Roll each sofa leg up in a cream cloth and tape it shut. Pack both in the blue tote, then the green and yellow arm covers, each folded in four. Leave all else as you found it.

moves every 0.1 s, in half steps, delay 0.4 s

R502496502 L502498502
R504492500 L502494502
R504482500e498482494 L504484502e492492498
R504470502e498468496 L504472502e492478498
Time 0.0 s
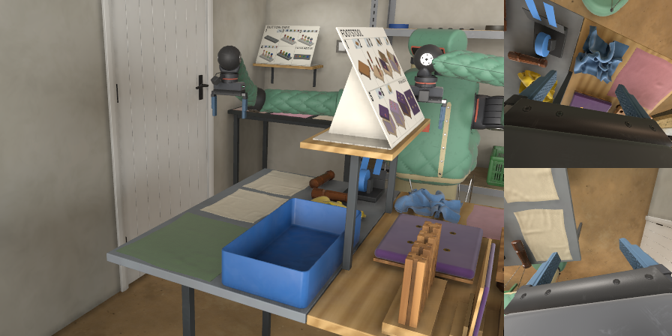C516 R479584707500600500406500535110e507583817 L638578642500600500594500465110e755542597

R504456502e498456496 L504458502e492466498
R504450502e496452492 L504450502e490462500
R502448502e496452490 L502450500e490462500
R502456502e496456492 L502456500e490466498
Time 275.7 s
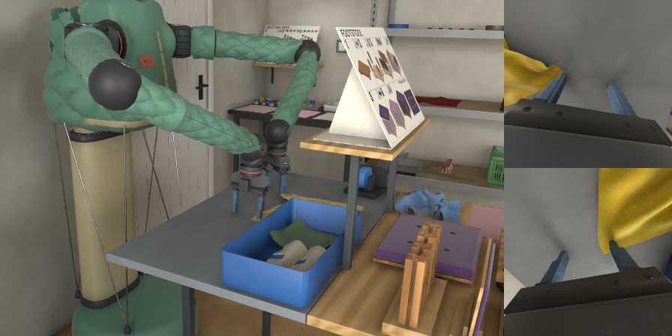C516 R496644609494600496588503453076e417532534 L522644672498600502450497587076e555527775

R460498495504500498500 L466502504e500508478
R466498498504500500500 L470502504502502500500e502502480
R474498496 L476502502
R484498498502500500500 L484502502
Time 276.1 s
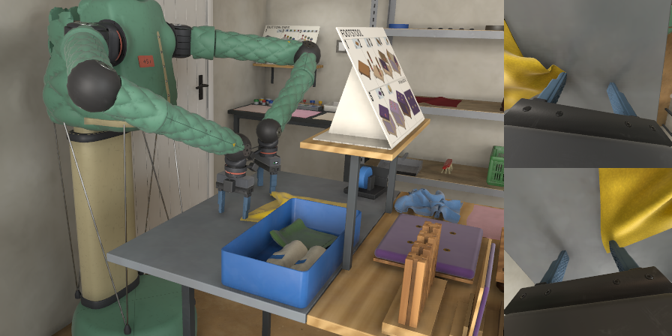C516 R486644608496600499588503453076e406533530 L514644673499600503451497587076e555528774

R494498502
hold
hold
R498498502
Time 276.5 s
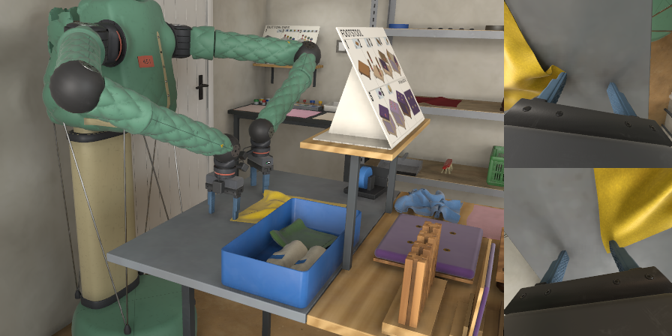C516 R478644607497600501588503453076e399533527 L508644673499600503452497587076e555529771

R488498506 L490502510500502502500
R478498510 L482502516
R470498512e494500498 L476502520
R464500512e492500498 L472502522
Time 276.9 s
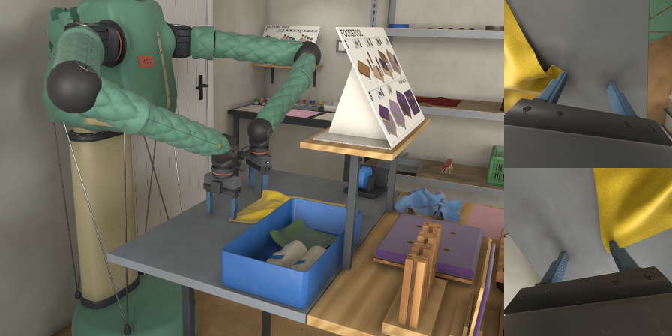C516 R478644607497600502588503453076e397533527 L507644673499600503452497587076e555529771

R460500511498500500500e486502496 L468502524502502500500
R458498511e484502496 L466502524
R454500511500500500500 L462502522500502500500
R452500509 L460502519
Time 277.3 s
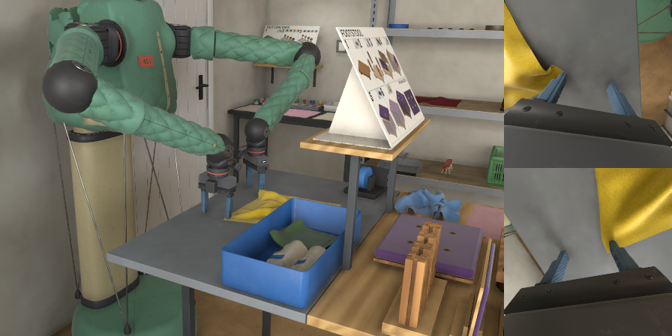C516 R473644608497600502588503453076e395533527 L503644675499600502452498588076e555529773

R448498505 L456502517500502502500
R448498503500500500500 L454502513500504502500
R450500499 L454502507e498514474
R452500495 L454502501502502500500e500512466
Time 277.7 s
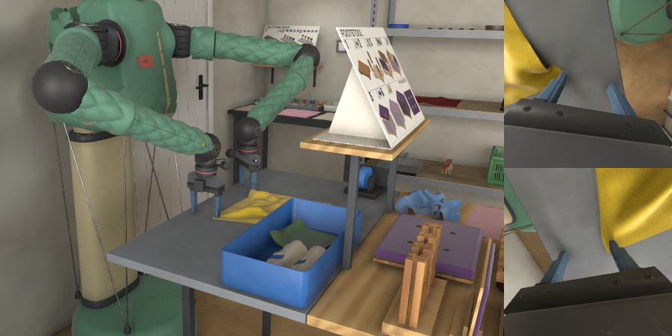C516 R464644610498600501588502453076e390533525 L496644679500600501453499588076e554531774

R454498489498500500500 L458502493502502500500e498518462
R456498487 L460502489500502500500e498518464
R462500486 L464502488e498514464
R468498486500500500500 L470502486
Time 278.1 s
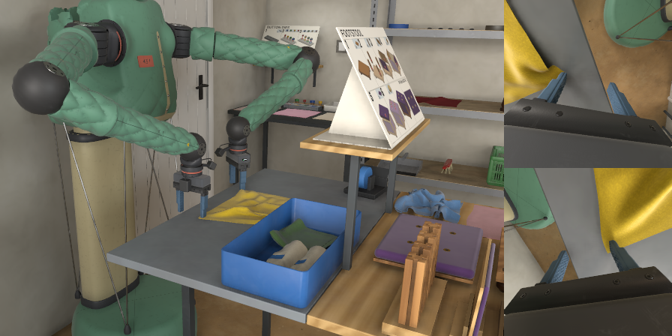C516 R453644610499600501588502453076e381534524 L487644680499600501455499589076e554534772

R472498484 L476502484500502500500
R478498486 L482502486
R488498492 L488502494
hold
